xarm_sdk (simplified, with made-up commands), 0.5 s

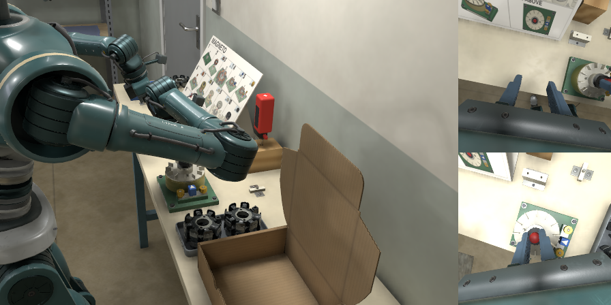R 403 -9 108, 32 9 -94, 25 -97 0, 17. L 416 178 152, 35 -9 -93, -26 -97 0, 47. Base. Camera -123 -945 720, 51 71 -49, 82 -57 3
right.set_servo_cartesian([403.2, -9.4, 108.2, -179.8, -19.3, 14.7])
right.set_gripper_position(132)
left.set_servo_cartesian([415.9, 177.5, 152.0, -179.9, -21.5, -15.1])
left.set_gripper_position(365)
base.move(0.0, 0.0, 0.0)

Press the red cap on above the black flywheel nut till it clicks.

right.set_servo_cartesian([403.2, -9.4, 108.2, -179.8, -19.4, 14.7])
right.set_gripper_position(217)
left.set_servo_cartesian([416.0, 177.6, 151.8, -179.9, -21.5, -15.1])
